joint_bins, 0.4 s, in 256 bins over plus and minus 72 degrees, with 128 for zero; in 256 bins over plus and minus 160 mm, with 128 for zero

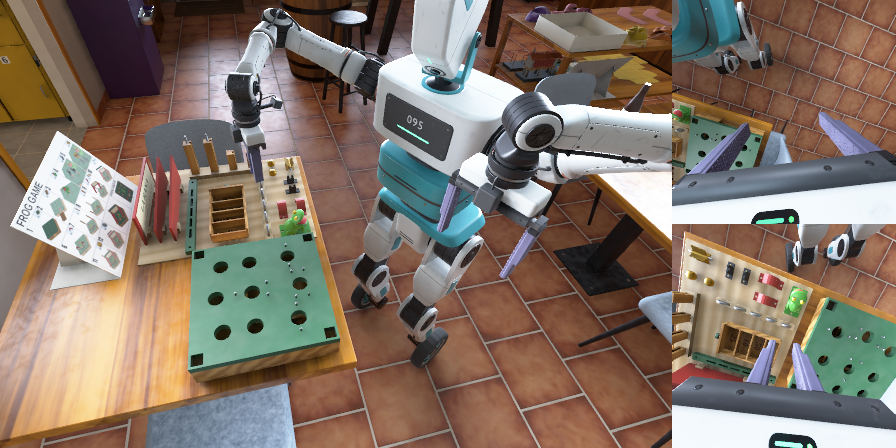R joints 127 59 -124 109 -73 84 -121, 424 -307 259, 0 0 -100, 27 96 0, 32. L joints -6 125 36 116 -47 96 -138, 319 304 419, 0 0 -100, 0 100 0, 128. Torso joints 386. Base. Camera 807 465 939, -46 -51 -73, -76 65 2

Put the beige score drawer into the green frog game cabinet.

113 141 129 116 115 123 115 47 128 128 128 128 128 128 128 255 128 128 128 128
